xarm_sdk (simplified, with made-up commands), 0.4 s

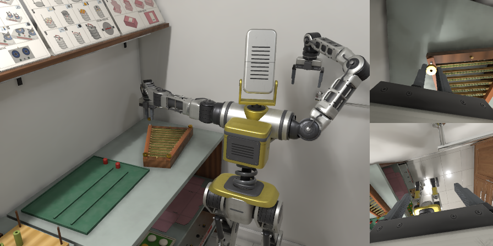R 376 -148 434, 0 0 -100, 0 -100 0, 110. L 324 720 110, 0 0 -100, 0 -100 0, 24. Base. Camera -1292 -326 960, 81 40 -42, 44 -90 -1
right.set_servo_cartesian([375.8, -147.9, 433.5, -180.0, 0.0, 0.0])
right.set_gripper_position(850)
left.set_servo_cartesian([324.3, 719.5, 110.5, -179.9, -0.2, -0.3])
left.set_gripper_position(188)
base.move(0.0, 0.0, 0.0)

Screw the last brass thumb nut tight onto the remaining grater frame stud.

left.set_servo_cartesian([324.6, 719.5, 91.1, -179.9, -0.2, -0.3])
left.set_gripper_position(0)
